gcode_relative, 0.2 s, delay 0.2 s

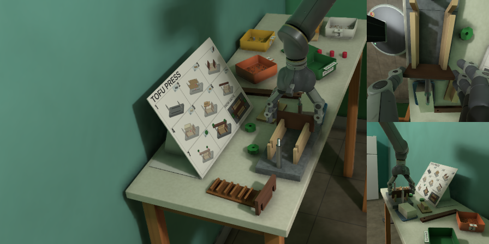R 508 -70 94, -1 1 -100, 99 13 -1, 114, tips 0 -67 180, 30 78 178, 0 70 180, -30 79 178. Base. Camera -20 1197 1015, 51 -66 -55, -83 -54 -12

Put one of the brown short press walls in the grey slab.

G91 G1 X-1.0 Y1.3 Z0.3 A-1.2 B0.1 C0.0 S98.7
